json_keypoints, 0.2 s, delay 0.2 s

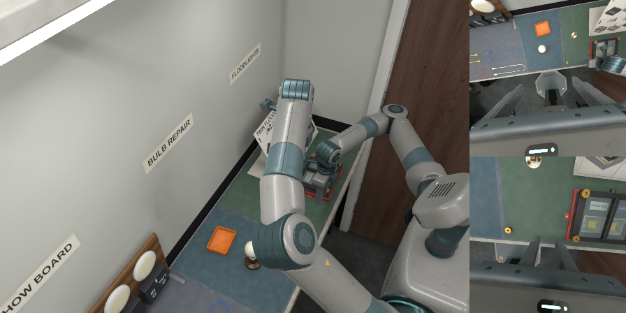R 441 -318 98, 0 0 -100, -5 -100 0, 40. L 461 -7 547, 0 0 -100, 0 -100 0, 128. Base. Camera 208 673 1329, 38 -60 -71, -87 -49 -6
{"right": {"points": [441.3, -318.5, 217.9, 442.7, -288.5, 97.9, 439.4, -347.9, 97.8]}, "left": {"points": [461.2, -7.3, 667.0, 460.9, -81.0, 546.8, 460.9, 67.0, 547.2]}, "base": [0.0, 0.0, 0.000]}

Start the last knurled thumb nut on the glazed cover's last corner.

{"right": {"points": [439.8, -236.2, 217.9, 419.0, -214.5, 97.9, 459.8, -257.9, 97.8]}, "left": {"points": [460.9, -7.1, 667.3, 460.7, -80.9, 547.2, 460.8, 67.1, 547.4]}, "base": [-0.1, -0.1, 0.000]}
